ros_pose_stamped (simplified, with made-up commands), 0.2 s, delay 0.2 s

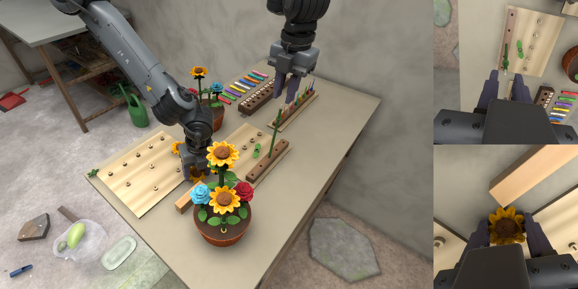R 271 -72 20, -8 -9 -99, 7 -99 8, 55. L 293 168 261, 1 -2 -100, -87 -50 0, 24. Base. Camera 723 -150 601, -67 22 -71, 32 95 -2
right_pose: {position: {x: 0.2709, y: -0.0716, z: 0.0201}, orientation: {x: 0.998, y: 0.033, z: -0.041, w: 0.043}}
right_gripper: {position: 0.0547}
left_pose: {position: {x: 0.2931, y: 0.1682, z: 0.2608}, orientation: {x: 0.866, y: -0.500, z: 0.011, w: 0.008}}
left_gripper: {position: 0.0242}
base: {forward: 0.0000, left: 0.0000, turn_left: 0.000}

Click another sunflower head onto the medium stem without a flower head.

right_pose: {position: {x: 0.2696, y: -0.0650, z: 0.0579}, orientation: {x: 0.996, y: 0.082, z: -0.028, w: 0.013}}
right_gripper: {position: 0.0463}
left_pose: {position: {x: 0.2932, y: 0.1681, z: 0.2608}, orientation: {x: 0.866, y: -0.500, z: 0.011, w: 0.008}}
base: {forward: -0.0001, left: -0.0001, turn_left: 0.000}
